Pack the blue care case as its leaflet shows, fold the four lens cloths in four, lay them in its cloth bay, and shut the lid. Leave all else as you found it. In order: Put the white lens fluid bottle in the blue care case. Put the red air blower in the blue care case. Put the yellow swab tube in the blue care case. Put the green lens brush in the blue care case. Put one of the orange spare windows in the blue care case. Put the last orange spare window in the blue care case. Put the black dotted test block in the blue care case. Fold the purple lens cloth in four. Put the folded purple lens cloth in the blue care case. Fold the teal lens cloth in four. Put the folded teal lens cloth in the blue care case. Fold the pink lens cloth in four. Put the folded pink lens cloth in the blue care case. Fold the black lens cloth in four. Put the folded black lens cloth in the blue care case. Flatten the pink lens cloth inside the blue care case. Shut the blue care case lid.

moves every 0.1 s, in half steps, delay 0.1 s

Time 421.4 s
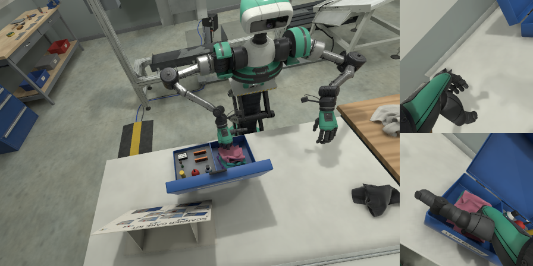C552 R512725397504600504517504402012t623518541i517548625m506543574r490540566l478539560e438648463 L621705389500600500508500600060t515491624i521416625m504416626r487416621l473413609e683666474

R500508500500500503500
R500502500
hold
hold
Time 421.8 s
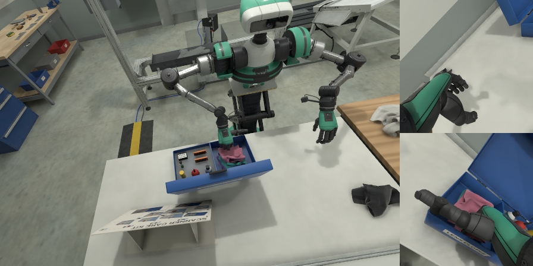C552 R512726397503600504517504402012t623518541i517548625m506543574r490540566l478539560e438648462 L621705389500600500508500600060t515491624i521416625m504416626r487416621l473413609e683666474

hold
hold
hold
hold
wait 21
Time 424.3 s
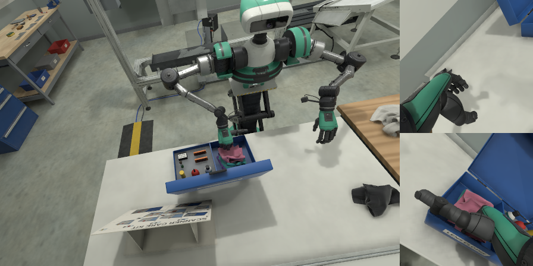C552 R512726397503600504517504402012t623518541i517548625m506543574r490540566l478539560e438648462 L621705389500600500508500600060t515491624i521416625m504416626r487416621l473413609e683666474

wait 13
R503502500
R507504499
R510504499
R513504500
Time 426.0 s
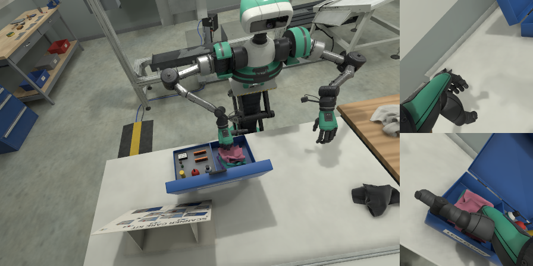C552 R513726397503600504517503402012t623518541i517548624m506543574r490540566l478539560e439648461 L621705389500600500508500600060t515491624i521416625m504416626r487416621l473413609e683666474

R514504498
R514502498
R514502498
R514502498
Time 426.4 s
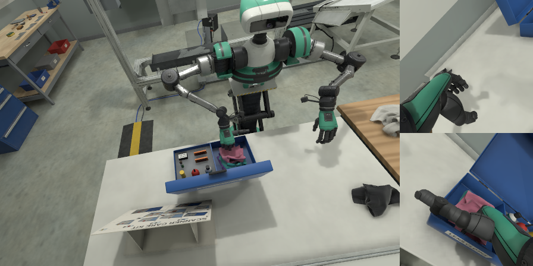C552 R515726396503600504517504402012t623518541i517547624m506543574r490540566l478539560e440647458 L621705389500600500508500600060t515491624i521416625m504416626r487416621l473413609e683666474

R514502498
R514502498
R514502498
R513502500
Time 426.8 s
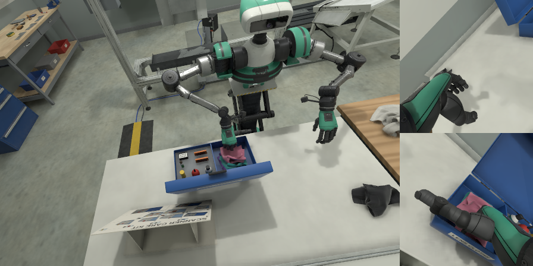C552 R518726396503600504517504402011t623518541i517547624m506543574r490540566l478539560e441647456 L621705389500600500508500600060t515491624i521416625m504416626r487416621l473413609e683666474

R510502499
hold
hold
hold
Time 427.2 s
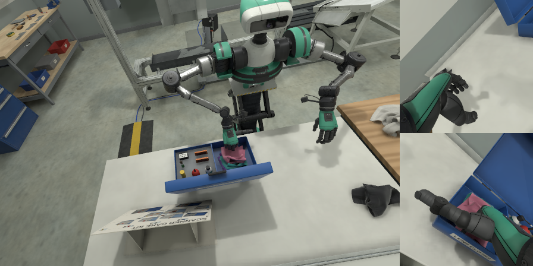C552 R519726396503600504517504402012t623518541i517547624m506543574r490540566l478539560e441647455 L621705389500600500508500600060t515491624i521416625m504416626r487416621l473413609e683666474

hold
hold
hold
hold
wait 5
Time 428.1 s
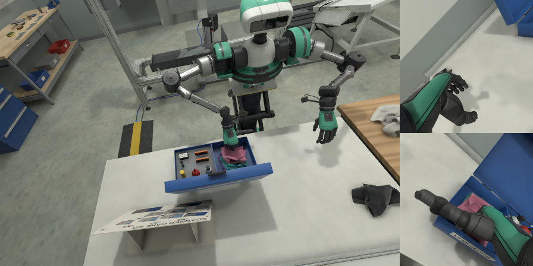C552 R519726396503600504517504402012t623518541i517548625m506543574r490540566l478539560e441647455 L621705389500600500508500600060t515491624i521416625m504416626r487416621l473413609e683666474

hold
hold
hold
hold
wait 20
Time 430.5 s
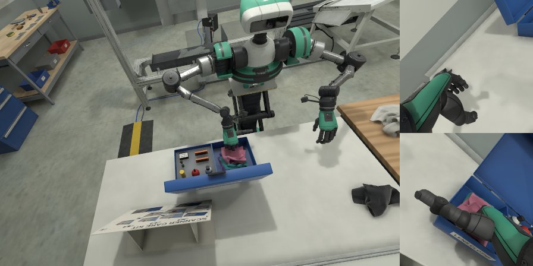C552 R519726395503600504517504402012t623518541i517548625m506543574r490540566l478539560e441647455 L621705389500600500508500600060t515491624i521416625m504416626r487416621l473413609e683666474

hold
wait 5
R501492502
R501480502
R502460493
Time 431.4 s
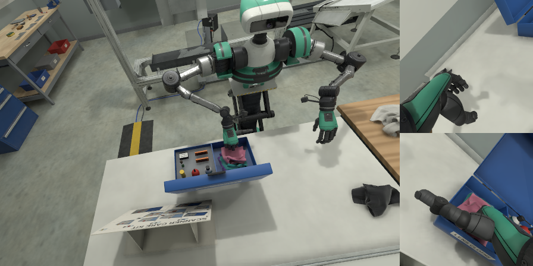C552 R519724396503600504517504402012t623518541i517548625m506543574r490540566l478539560e441647455 L621705389500600500508500600060t515491624i521416625m504416626r487416621l473413609e683666474

R502448487498500501500
R506440476498502501500
R508436467498504501500
R510434460497504503500
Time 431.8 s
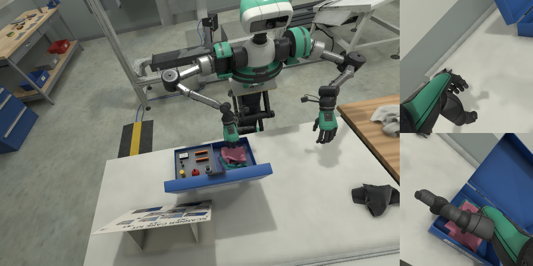C552 R520713391502600503516503401012t623518541i517548625m506543574r490540566l478539560e441644455 L621705389500600500508500600060t515491624i521416625m504416626r487416621l473413609e683666474

R510436460497504503500
R508442464
R507446468497502500500
R505456475498502501500
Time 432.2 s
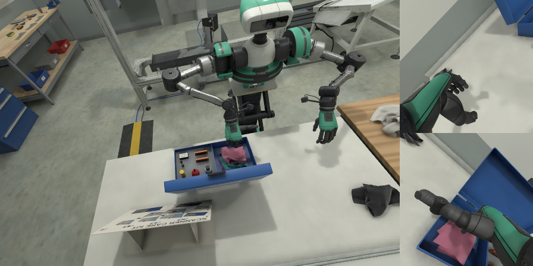C552 R522701384501600502514501401012t623518541i517548625m506543574r490540566l478539560e444641450 L622705389500600500508500600060t515491624i521416625m504416626r487416621l473413609e683666474

R505462478498502501500
R504470483498502501500
R504478486
R502488493
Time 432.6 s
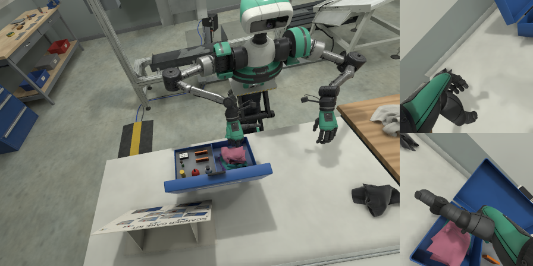C552 R523695380500600501513501401012t623518541i517548625m506543574r490540566l478539560e445638448 L621705389500600500508500600060t515491624i521416625m504416626r487416621l473413609e683666474

hold
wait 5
R498502501
hold
R500500500
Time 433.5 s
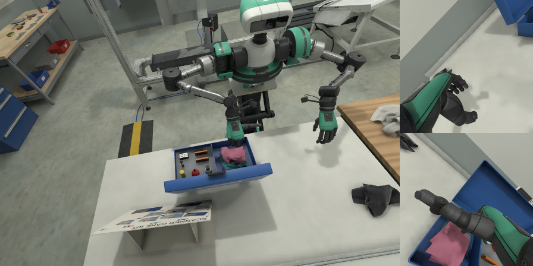C552 R522694380500600501513501401012t623518541i517548625m506543574r490540566l478539560e445638448 L621705389500600500508500600060t515491624i521416625m504416626r487416621l473413609e683666474

hold
hold
Rt497493515i499508502m500500504r500500501
Rt481480543i499527504m499503520r500498513l501498505
Rt455473562i500540503m498524542r498512541l500500526
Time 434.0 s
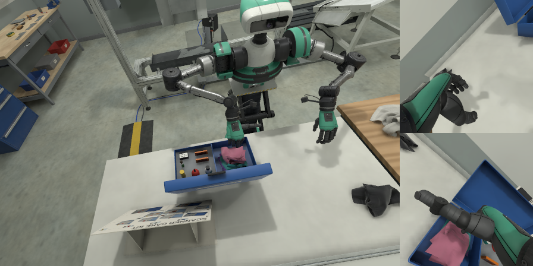C552 R523694380500600501513501401019t621514551i517553626m506543577r490540567l478539560e445638448 L621705389500600500508500600060t515491624i521416625m504416626r487416621l473413609e683666474

Rt428477560i504546498m498555544r497544552l497525546
Rt414489539i505532495m499552527r497561538l493555539
Rt439498517m500534507r500548513l494559515
Rm500517500r501525500l499535497
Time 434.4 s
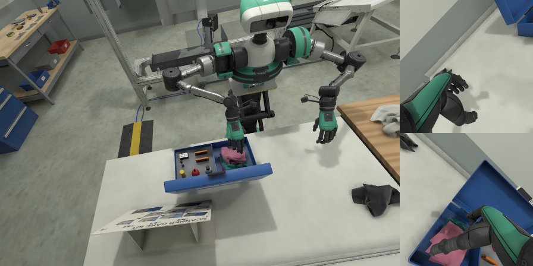C552 R523694380500600501513501401096t535486622i520600626m504595626r487588623l473576610e445638448 L621705389500600500508500600060t515491624i521416625m504416626r487416621l473413609e683666474

Rt489501500r500512498l501514495
Rl500507497
hold
Rl499504498
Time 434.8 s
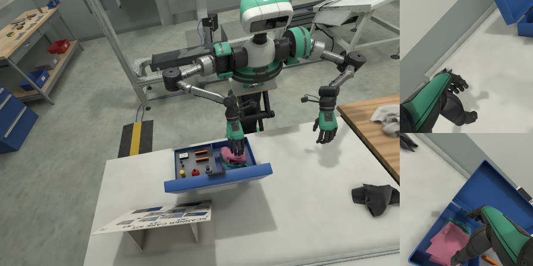C552 R523694380500600501513501401096t515488623i521602626m504607626r487606621l472602603e445638448 L621705389500600500508500600060t515491624i521416625m504416626r487416621l473413609e683666474

hold
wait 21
R513498500498500501500t500509502i500498500m500496500r500495500l500497502 L509498495t500495500i500504500m500504500r500504500l500504500
R528498499497496500500t500515502i500493500m500490500r500490500l501493504 L519498486497498500500t500494500i500502500m500501500r500505500l500505500
R547496499497494500500t500516501i500492500m500489500r500488500l501491504e519486470 L530496477493496501500t501484498i500507499m500504499
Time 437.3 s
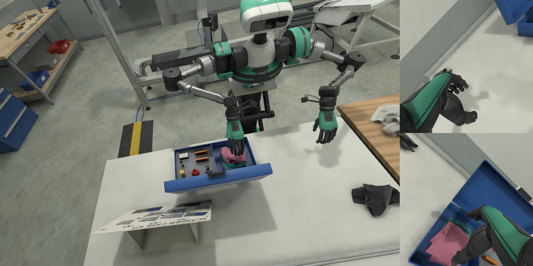C552 R524694380500600500513500401094t515493624i521599626m504604626r487603621l472603603e447638446 L623705388500600500508500600055t515488624i521418625m504418626r487418621l473416609e683666474

R560496499496492498500t500511500i500493499m500489500r500488500l501491504e530482464 L536496472493496501500t500498500i500501500m500501500
R572494498494490500500t500509500i500492499m500489500r500487500l500492503 L547494465490494501500t500491499i500507500m500505500
R582494498494488500500t500505500i500490500m500489500r500488500l500491502 L554494461490494501500t499506501i500499501m500501501
R591492498493486498500t500505500i500490500m500488500r500495500l500491501 L557492459489494499500i500499500m500501500
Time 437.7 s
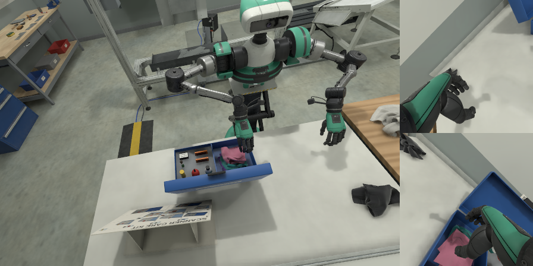C552 R537693379500600497519497402065t515508625i521588626m504589626r487586621l472591608e454634437 L631704382500600494505506600041t516479624i521423625m504421625r487420622l473418609e684665476

R591494498493486498500t500503500i500496500m500495500r500495500l500494500 L557492456487494500500m500499500
R591496495493488498500t500503500i500496500m500496500r500497500l500496500 L557492456487492500500t500503500
R590498491493488498500t500503500e567488453 L557494456487492500500
R590502488495490497500t500505499i500496499m500497499 L554496456489494499500
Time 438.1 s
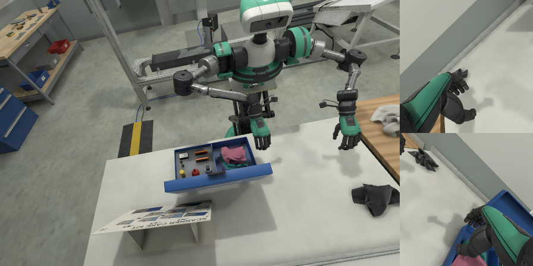C552 R555692378502600493528492404053t515512625i521580626m504581626r487580621l473582609e467632427 L643703372500599486500514599049t515485625i521421625m504421626r487420622l473418609e685664477

R588504485495490497500t500501500i501500500m500499500 L554500456489494499500
R587506481495490497500 L553504454487494500500
R587508478496490498500t500499500i500501500 L550508451487494500500
R587508478496490498500 L548510451486494499500
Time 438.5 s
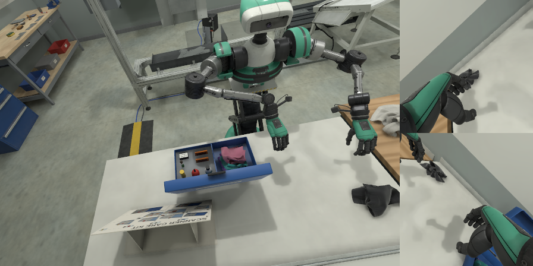C552 R576694375504599489535489407050t515514625i521579626m504579626r487580621l473582609e482633419 L655704361501597477495523597050t515486625i521421625m504421626r487420622l473418609e684666475

R585508479495492497500 L548514451487492498500
R579508482495492497500 L543516455489494499500
R572508483496492498500 L539516456489494499500
R564506485496494498500 L533512461489494499500e490506482
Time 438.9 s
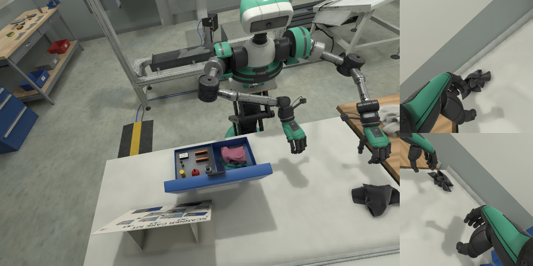C552 R591696371506599487540486410050t515514624i521579625m504579626r487580621l473582609e496635414 L663706353502596471492530595050t515486625i521421625m504421626r487420622l473418609e681669472

R556504486496494498500 L528512468492496499500
R546504489496494498500 L525508473492496499500
R538504491 L520508477
R529502494497498497500 L516506481494498500500
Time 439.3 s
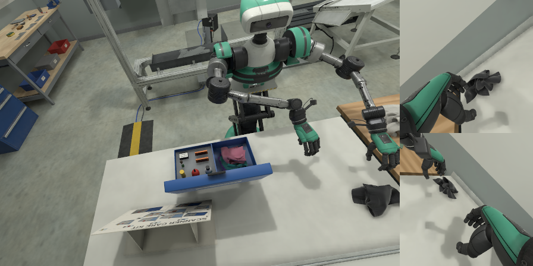C552 R602697368507599486544484412050t515514624i521579625m504579626r487580621l473582609e505637413 L669709346504594465489535593050t515486625i521421625m504421626r487420622l473418609e679670468

R522500495499498498500 L512502487496498498500
R510500497
R504500499 L502500499
hold
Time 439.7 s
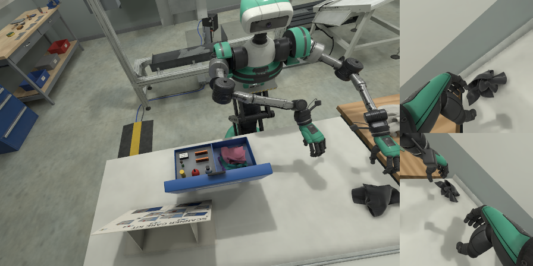C552 R606697367507599485545483412050t515514624i521579625m504579626r487580621l473582609e508637413 L671709343505593463488537592050t515486625i521421625m504421626r487420622l473418609e678670467

hold
L496502501504500499500
L490506501510500499500
L484510500516500500500
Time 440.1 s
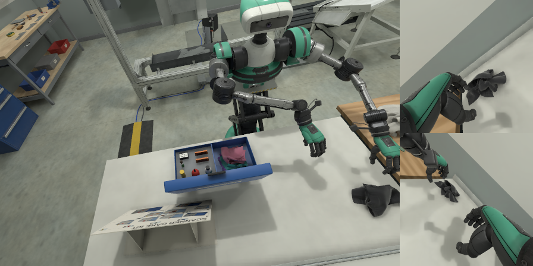C552 R606697367508599485545483412050t515514624i521579625m504579626r487580621l473582609e508637413 L671710344505594466489534593050t515486625i521421625m504421626r487420622l473418609e678670466

L483512502520498499500
L480514501524498498500
L480516501526498496500
L479518500524500498500
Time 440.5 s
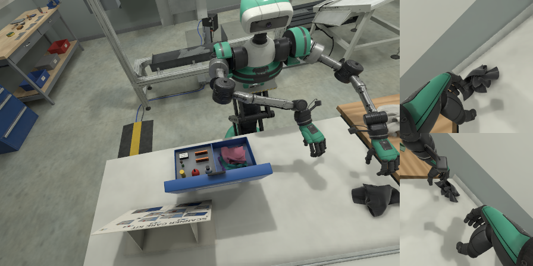C552 R606697367508599485545483412050t515514624i521579625m504579626r487580621l473582609e508637413 L667713344506598482488519597050t515486625i521421625m504421626r487420622l473418609e675670461

L479520500524500498500
L480526499521500497500
L483528496520500496500
L486530496516500497500
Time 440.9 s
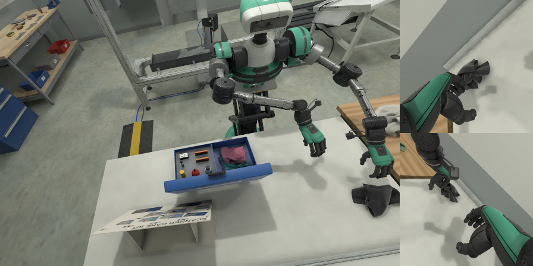C552 R606697367508599485545483412050t515514624i521579625m504579626r487580621l473582609e508637413 L663719345508600497488504599050t515486625i521421625m504421626r487420622l473418609e669670454

L489528496513500497500
L492524499509500498500
L494516500506500498500
L497508500
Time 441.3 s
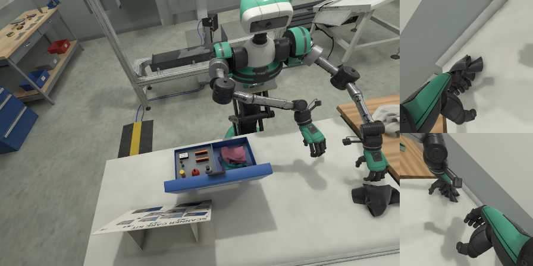C552 R606697367508599485545483412050t515514624i521579625m504579626r487580621l473582609e508637413 L661724344510599504488497599050t515486625i521421625m504421626r487420622l473418609e666670450

hold
hold
hold
L502500493503500500500
L504502486
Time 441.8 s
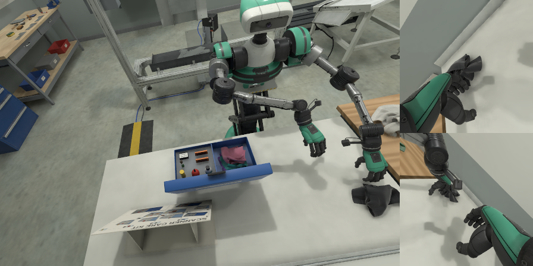C552 R606697367508599485545483412050t515514624i521579625m504579626r487580621l473582609e508637413 L661724344510599505488496599050t515486625i521421625m504421626r487420622l473418609e665670449

L504500480504500502500
L503502482506500500500
L504502483
L504502483504500499500
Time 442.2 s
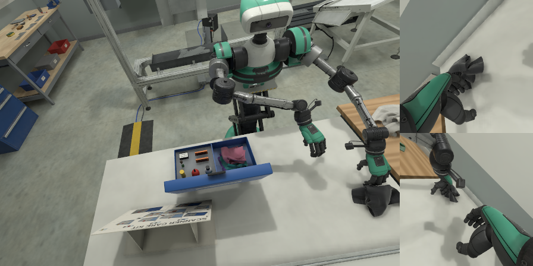C552 R606697367508599485545483412050t515514624i521579625m504579626r487580621l473582609e508637413 L662725340509599509488492599050t515486625i521421625m504421626r487420622l473418609e659669444

L504504486
L501508492
L502512496
L500510497
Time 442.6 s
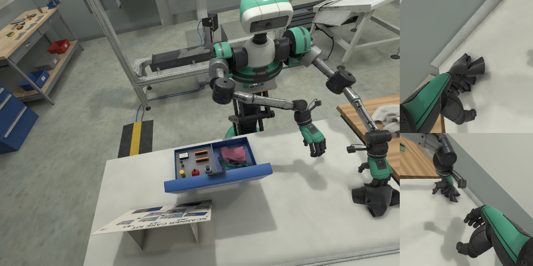C552 R606697367508599485545483412050t515514624i521579625m504579626r487580621l473582609e508637413 L663727338509599510488491599050t515486625i521421625m504421626r487420622l473418609e656668441

L500506500
hold
hold
hold
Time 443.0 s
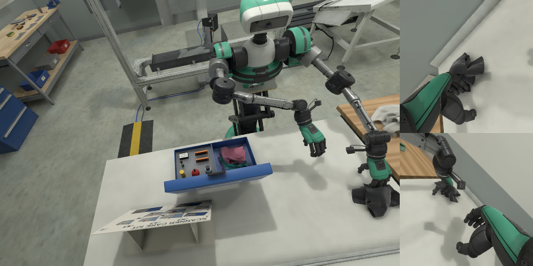C552 R606697367508599485545483412050t515514624i521579625m504579626r487580621l473582609e508637413 L663727338510599509488492599050t515486625i521421625m504421626r487420622l473418609e655669441

hold
L500504500
Li500500501
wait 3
L501504510i501499500
L497504521
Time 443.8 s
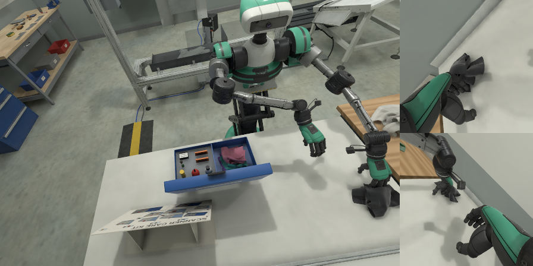C552 R606697367508599485545483412050t515514624i521579625m504579626r487580621l473582609e508637413 L663727338510599509488492599050t515486624i521421626m504421626r487420622l473418609e656669442

L495504534i501499500
L493504538
L493504541i500501500
L491504539e533502529
